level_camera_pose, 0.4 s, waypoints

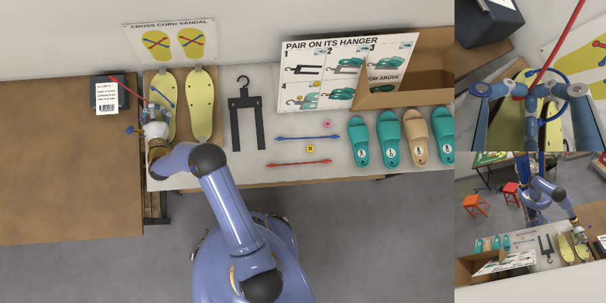R -265 1337 406, -17 26 95, 84 -46 28, 5, tips 0 -12 133, 9 7 133, -6 5 132. Base. Camera 2160, -1 98 18, 100 1 0
R434834352483526595584454528005t500500500i500500500m500500500 B500500500

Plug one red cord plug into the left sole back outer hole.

R434837352483532593582453531000t500503498i497497498m501498498
